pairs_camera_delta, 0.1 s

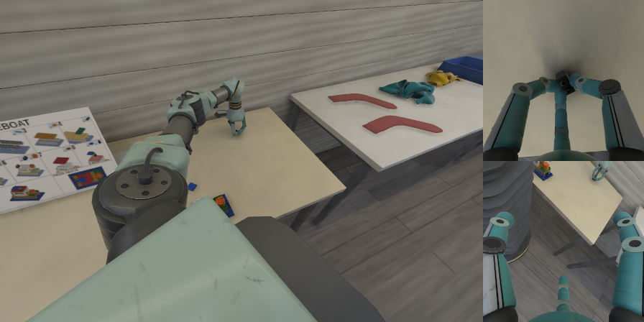R 395 180 238, -58 -7 81, 73 -50 47, 142, tips 0 -82 147, 71 41 147, -71 41 147. L -29 -158 873, 0 66 75, -65 -57 50, 10, tips 0 17 146, 6 -9 142, -6 -9 142. Base. Camera 574, 0 -66 -75

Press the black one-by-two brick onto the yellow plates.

R: position x=+0 y=+0 z=+0 | L: position x=+0 y=-3 z=-3 grip=-10 thumb thumb_x=+0 thumb_y=-22 thumb_z=-12 index index_x=-11 index_y=+16 index_z=-9 middle middle_x=+11 middle_y=+16 middle_z=-9 | base forward=+0 left=+0 turn_left=+0.0
